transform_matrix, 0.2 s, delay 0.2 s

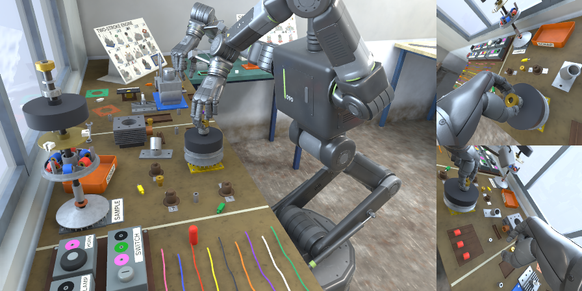R 390 -283 207, 0 0 -100, 91 42 0, 11, tips 15 28 124, 15 65 125, 6 43 74, -10 40 66, -21 39 59. L 439 -26 146, 0 -1 -100, -80 -60 0, 24, tips 17 -26 125, 24 -66 126, 7 -66 125, -10 -43 56, -22 -41 51. Base. Camera 779 758 555, -39 -78 -50, -90 44 1
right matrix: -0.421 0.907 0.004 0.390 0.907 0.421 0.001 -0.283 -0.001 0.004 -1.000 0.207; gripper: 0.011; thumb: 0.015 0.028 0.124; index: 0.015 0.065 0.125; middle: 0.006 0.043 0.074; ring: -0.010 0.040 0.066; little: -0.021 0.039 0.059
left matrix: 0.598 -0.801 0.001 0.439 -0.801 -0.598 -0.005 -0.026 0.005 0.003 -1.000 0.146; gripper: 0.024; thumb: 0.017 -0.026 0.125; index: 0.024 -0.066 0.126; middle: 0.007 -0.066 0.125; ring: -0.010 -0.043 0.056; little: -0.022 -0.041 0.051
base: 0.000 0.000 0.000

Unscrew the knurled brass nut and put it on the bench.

right matrix: -0.421 0.907 0.003 0.391 0.907 0.421 0.001 -0.283 0.000 0.003 -1.000 0.207
left matrix: 1.000 0.020 0.000 0.439 0.020 -1.000 -0.001 -0.026 0.000 0.001 -1.000 0.146; gripper: 0.010; thumb: 0.019 -0.040 0.121; index: 0.023 -0.056 0.124; middle: 0.006 -0.059 0.122; ring: -0.010 -0.043 0.055; little: -0.021 -0.041 0.052
